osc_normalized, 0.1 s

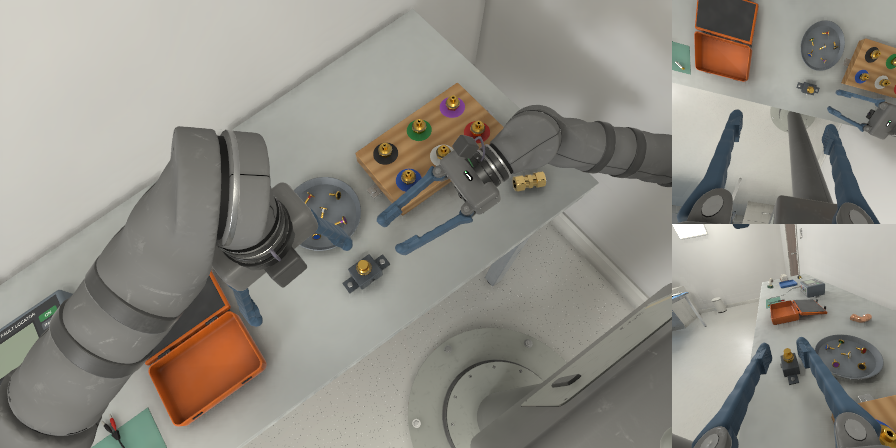R 389 41 925, 10 96 -26, 99 -10 0, 40. L 363 202 1113, 0 0 -100, 7 -100 0, 124. Camera 164 177 1665, 37 -8 -92, -57 -81 -15

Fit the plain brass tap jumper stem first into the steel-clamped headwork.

done
